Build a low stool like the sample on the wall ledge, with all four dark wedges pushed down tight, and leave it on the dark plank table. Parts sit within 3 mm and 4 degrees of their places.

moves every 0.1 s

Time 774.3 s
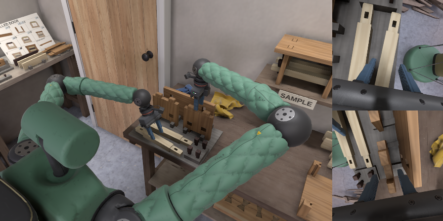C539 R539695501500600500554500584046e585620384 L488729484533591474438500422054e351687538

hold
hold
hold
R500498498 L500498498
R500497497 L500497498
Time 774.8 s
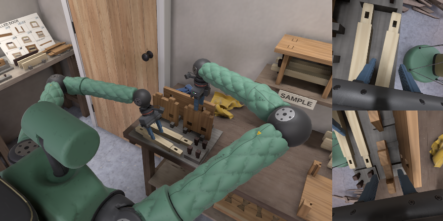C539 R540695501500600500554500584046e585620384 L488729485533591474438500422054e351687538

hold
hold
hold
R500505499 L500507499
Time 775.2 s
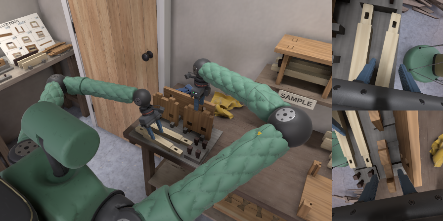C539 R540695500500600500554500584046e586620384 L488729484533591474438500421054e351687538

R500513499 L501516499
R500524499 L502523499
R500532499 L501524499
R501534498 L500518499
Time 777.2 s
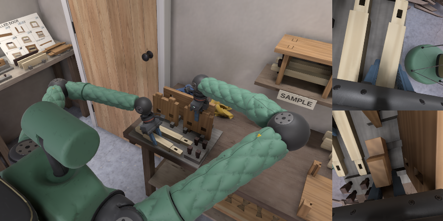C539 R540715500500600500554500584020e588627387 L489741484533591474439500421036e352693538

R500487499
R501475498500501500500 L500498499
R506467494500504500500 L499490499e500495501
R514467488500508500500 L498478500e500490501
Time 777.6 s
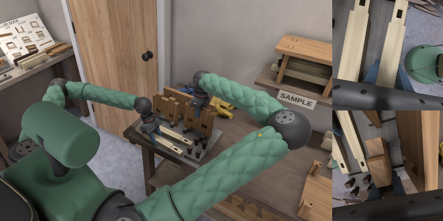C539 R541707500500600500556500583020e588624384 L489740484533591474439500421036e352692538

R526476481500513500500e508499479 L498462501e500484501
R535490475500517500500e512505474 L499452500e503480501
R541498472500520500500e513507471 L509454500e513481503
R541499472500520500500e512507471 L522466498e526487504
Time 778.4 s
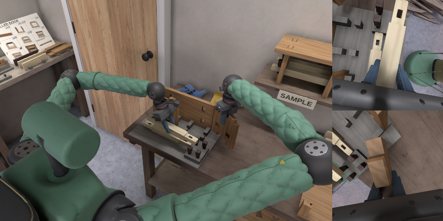C539 R572702478500600500590500543020e596625355 L509718483533591475440500420036e373681540

R538497472500520500500 L555500493e559502497
R537497473500519500500 L554500493500499499500e555502495
R538499473500520500500 L555500494500498499500
R538500473500520499500 L555499495
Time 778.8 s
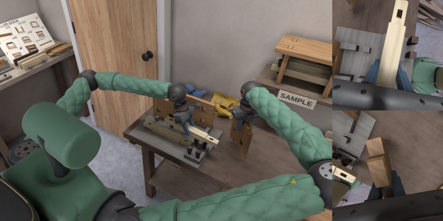C539 R589703466500600501599500514020e599629340 L533719480533591475441499419036e397680538

R538503472500519499500 L555499494
R537506472500519500500 L555500494501499499500e555503485
R538509472500520500500e506516482 L556500494501498499500e554501482
R538511472499520500500e505517484 L555500494500498499500e553502480
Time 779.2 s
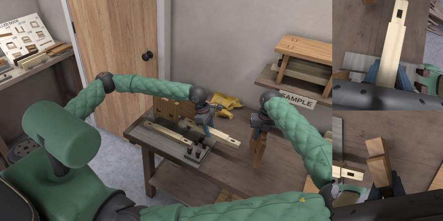C539 R604705456500600501599500488020e600634328 L555719477534591476442500418036e420679531

R537511473499519500500e504517486 L554501494500498499500e552505478
R537509474500519499500 L554498495e553504475
R536510474500519499500 L553499494501499499500e553504472
R533511475500518500500 L551501494500498499500e552505470
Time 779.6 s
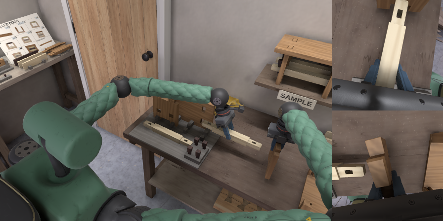C539 R623712443500600500590500457020e602640318 L582720474534591476444500417036e441679521

R524511482500513500500 L545506493e546509471
R514510489500507500500 L537510493e538512474
R504506496500503499500 L525516493e529513479
R499504499 L516520493
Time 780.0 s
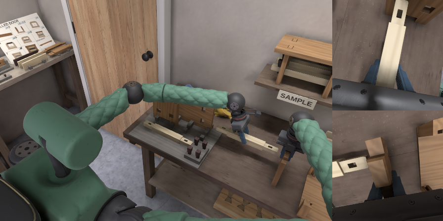C539 R631718437500600500584500445020e602644314 L599725471535591477445499416036e455681512

L509518494
L506511495
L503505497
hold
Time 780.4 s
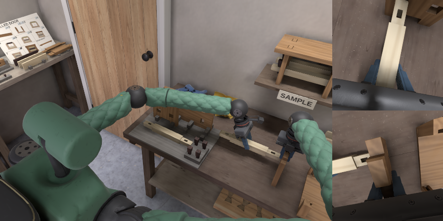C539 R631718437500600500584500445020e602644314 L602732468535591477445500416036e459685509

hold
hold
hold
hold
L497497500
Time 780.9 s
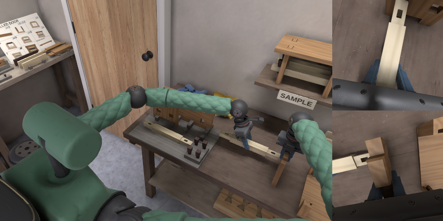C539 R631718437500600500584500445020e602644314 L602732469535591477445500416036e459685509

hold
hold
hold
hold
L500498499
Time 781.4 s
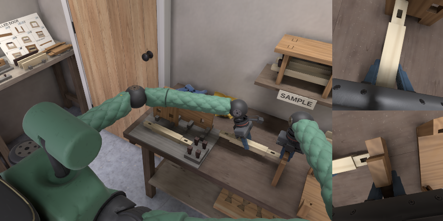C539 R631718437500600500584500445020e602644314 L602732469535591477445500416036e458685510

L502497498
L504497497501500500500
L507497495
L510497492
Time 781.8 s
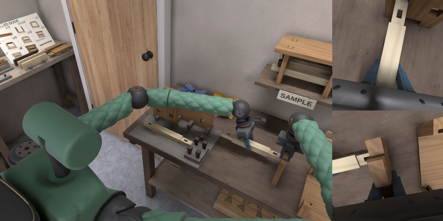C539 R631718437500600500584500445020e602644314 L605731467535591477445500416036e461685508

L516498488
L521498486
L522498485e529501473
L519497486
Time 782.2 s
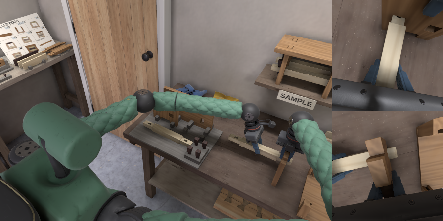C539 R631718437500600500583500445020e602644314 L613731462535591477445500417036e469685500

L512497491
L507497495
hold
L499498499
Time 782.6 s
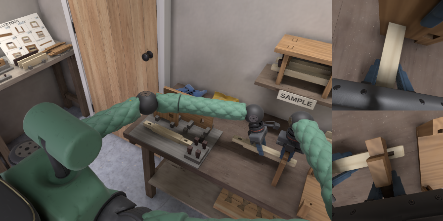C539 R631718437501600500583500445020e602644315 L617731459535591477445500417036e472684496

L499498499
hold
L499498499500500500522
hold
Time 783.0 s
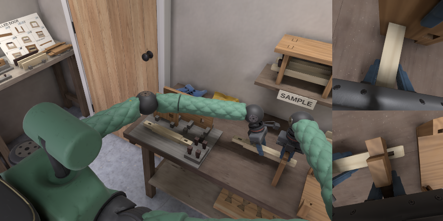C539 R631718437500600500583500445020e602644314 L617731459535591477445500417037e472684496

hold
hold
L498497500
L493492504
L485486508
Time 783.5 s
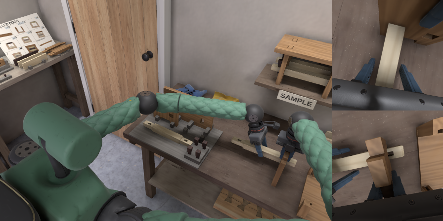C539 R631718437501600500584500445020e602644315 L616730460535591477445500416058e472684497

L473478514
Re502501508 L464472518e475490524
L456476516e469490527
L451484511e465496528
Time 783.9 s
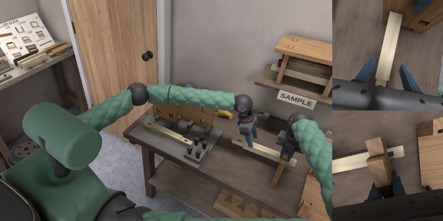C539 R631718437501600500584499445020e602644315 L602721466535591478445501416058e459679509

L446492507e461503529
L443496504e459505528
L442499502e457505526
L441500503e457508524
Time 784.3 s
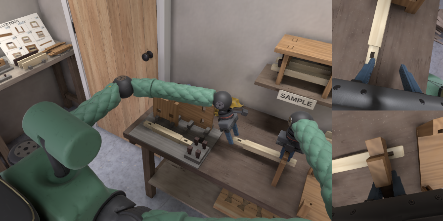C539 R631718437501600500584499445020e602644315 L579720469536591478445501416058e439678522

L442498503e456506522
L442499503499501500500e455504520
L442501503
L443499504
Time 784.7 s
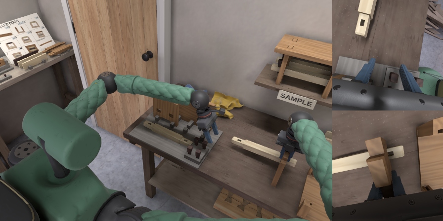C539 R631718437501600500584499445020e602644314 L554720471536590477445501417058e418679532

L445499509
L445500516e452505512
L449502523e451504510
L451504527e450507508
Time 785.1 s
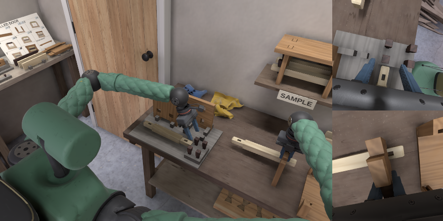C539 R631718437501600500584499445020e602644315 L532720477536590477445501417058e395680538

L452509529e450512506
L453512529e450512504
L453514529
L455513528
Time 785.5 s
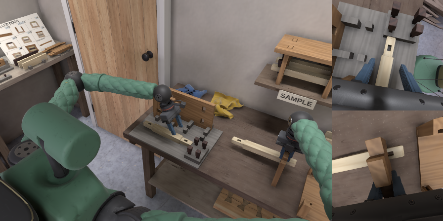C539 R631718437501600500584499445020e602645314 L512725490536590477445500417058e372684540

L465509522
L477507513
L489503506
hold
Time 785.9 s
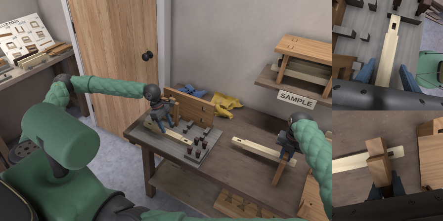C539 R631718437501600500584499445020e602645314 L501729497536590477445500417058e359687539

hold
hold
L498507501
L498516501e501506500
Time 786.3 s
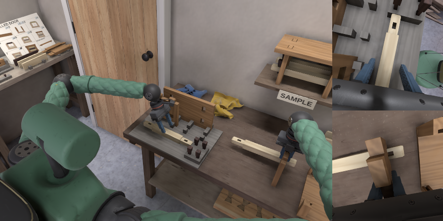C539 R631718437501600500584499445020e602645315 L501730497535591477445500417058e359688539

L499523501e501509500
L499524500e504514499
L499519500e502513500
L499511500e503509500
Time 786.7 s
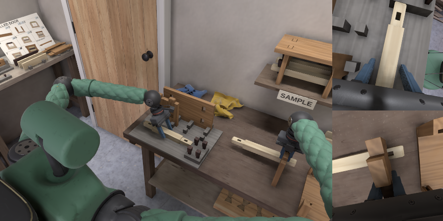C539 R631718437501600500584499445020e602644315 L501740497535591477445500417058e359691539

L499504500
hold
hold
L498499499500500500460
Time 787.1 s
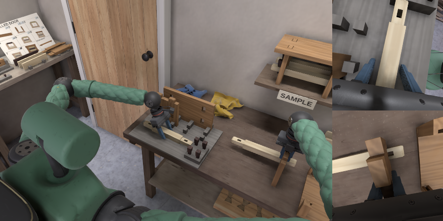C539 R631718437501600500584499445020e602644315 L501741497535591477445500417058e359692539

L499499500500500500460
L499498500500500500460
L499498500500500500460
L499499499500500500465
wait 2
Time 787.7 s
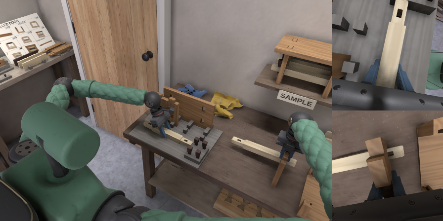C539 R631718437501600500584499445020e602644315 L501741497535591477445500417036e359692539

hold
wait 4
L498490500
L498478501
L497462501
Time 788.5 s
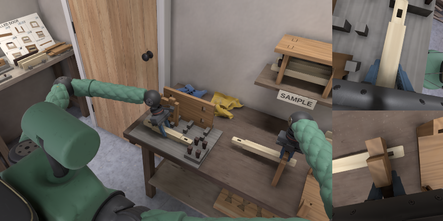C539 R631718437501600500584499445020e602644314 L501738498535591477445500417036e359690539

L498451501e504479501
Re501498509 L506454497e513479502
L518466492e526485503
L532482484e541494503
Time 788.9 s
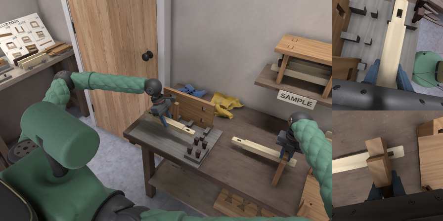C539 R631718437501600500584499445020e602644315 L503721497535591477445500417036e363682540

Re502503508 L544491480e553496502
L550500477e560499499
Re501502508 L551500476e560501497
L550498476e559501494
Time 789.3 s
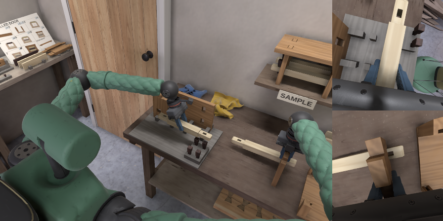C539 R631718437500600500584500445020e602645314 L522719488535591476444499417036e386680539

L549499477e556500492
L549501477500499499500
L551499477
L550500477e556501484
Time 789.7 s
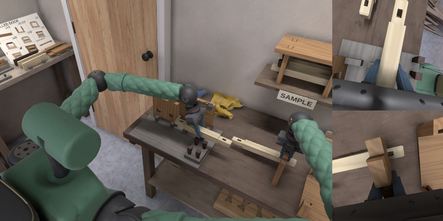C539 R631718437501600500584499445020e602644315 L547719477535591477445500416036e410679535

L551500475
L550499476
L549500477
L550499477e553503474
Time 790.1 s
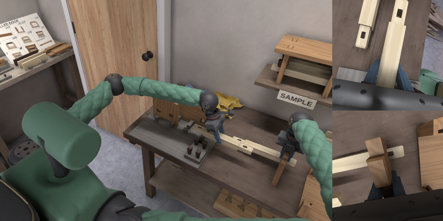C539 R631718437500600500584500445020e602644315 L569720466535591476445499416036e433679526

L547501478e549501473
L538505478e542505475
L528512480e533511479
L519516482
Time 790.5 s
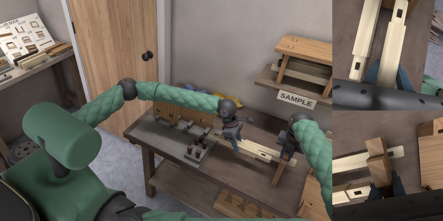C539 R631718437500600500584500445020e602644315 L587723457535591477445500416036e449679516

L511520483
L505517488
L503510492
L501503495
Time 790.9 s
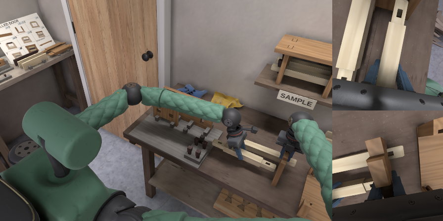C539 R631718437501600500584499445020e602643315 L591731452535591477445500416036e454684513

hold
L498498500
hold
hold
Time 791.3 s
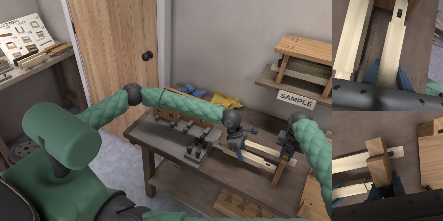C539 R631718437501600500584499445020e602643315 L591732451535591477445500416036e454684513

hold
L500497499
L502497497
L506498494
L510498492
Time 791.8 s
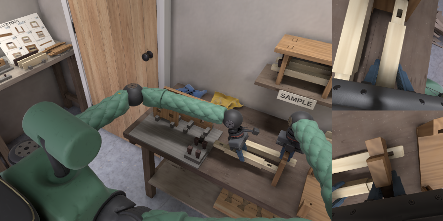C539 R631718437501600500584499445020e602643315 L592732450535591477445500416036e456684511

L516498489500500499500
L521498485e526501479
L522497485
L519497486
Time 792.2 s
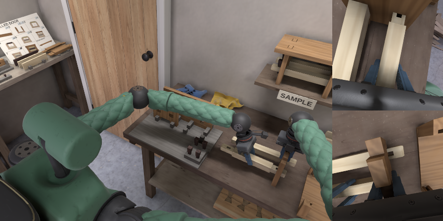C539 R631718437500600500584500445020e602644315 L601732444536590477445500416036e464683505

L513497491
L506498495
L502497498
hold
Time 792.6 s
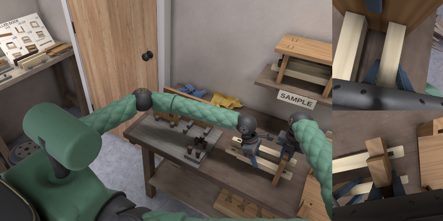C539 R631718437501600500584499445020e602644315 L605732442536590477445500416036e467684501

hold
hold
L500498499500500499522
hold
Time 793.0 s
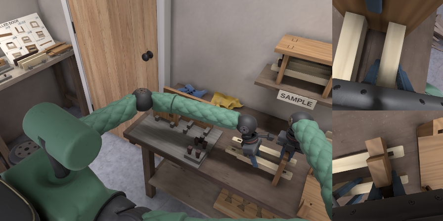C539 R631718437501600500584499445020e602644315 L605732442536591477445500417036e467684501

hold
hold
L495495502
L489489505
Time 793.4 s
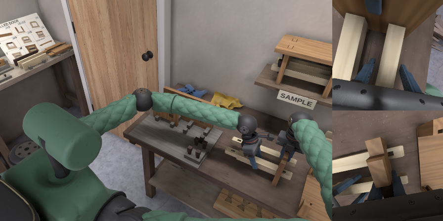C539 R631718437501600500584499445020e602644315 L605731442536590477445500417058e467683502

L480481512
L471472518500500501500e480487517
L464469524501500502500
L460471529502500503500
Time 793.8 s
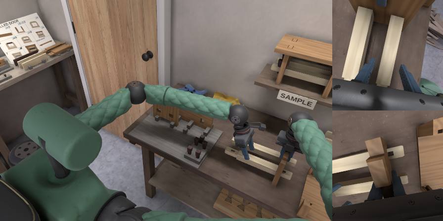C539 R631718437501600500584499445020e602644315 L596723448536591477445500416058e457677510

R499500499501500502500 L459477532503500504500
L457481535503500506500e471487519
R500500499501500502500 L457484536504500507500e472487517
R500500499501500502500 L457485537504500507500e471488516
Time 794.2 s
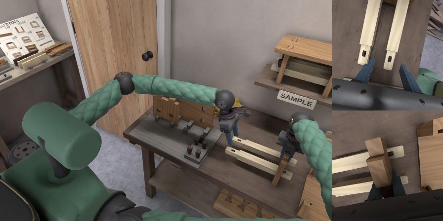C539 R631718437500600500584500445020e602644314 L576713464529594482445501416058e443670520

R500500498502500502500 L457485537504500507488e470489515
R500500498502500503500 L457485537504500507500e472488513
R500500498 L456485537504500507500e470490513
R500500499502500502500 L456484537504500507500e469490512
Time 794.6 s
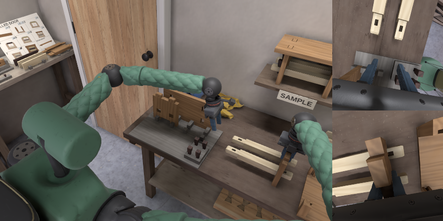C539 R631718437498600502584503445020e602645313 L561708478521597487445501416046e428664527

R500500499502500502500 L456485536504500507500e471490510
L457484537505500507500e470489509
R499500499501500502500 L456484537504500507500e471489508
L456484537504500507500e470489507
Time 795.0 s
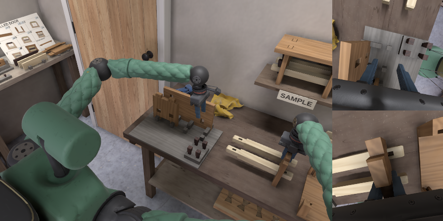C539 R632718437496600503584505446020e602646313 L540701496510599494445500416046e412658532

L456485537504500506500e471491506
L457487535504500505500e470495506
L455488534503500505500e468497506
L454491532502500504500e465500506
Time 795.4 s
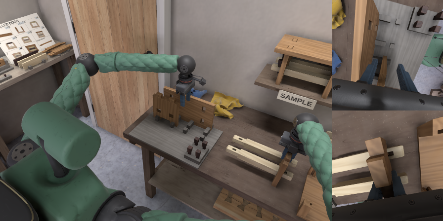C539 R632718436496600503584505446020e602646313 L521695512502600499445501416046e396654535

L454495531e461504506
L454498530e460506505
L460499525e467505503
L469499518e476506502
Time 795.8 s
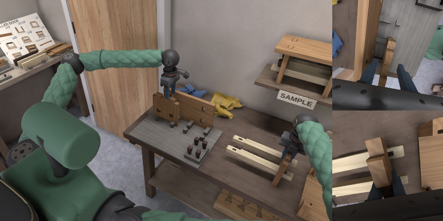C539 R632718437496600503584505446020e602646313 L503695525501600500445500416046e377655537

L482498509
hold
L499499500
L499499500
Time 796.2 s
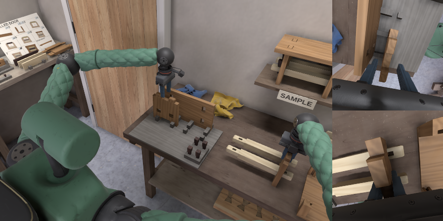C539 R632718436496600503584505446020e602646313 L499694527501600500445500416046e373656537

hold
hold
L499505500
L499513500
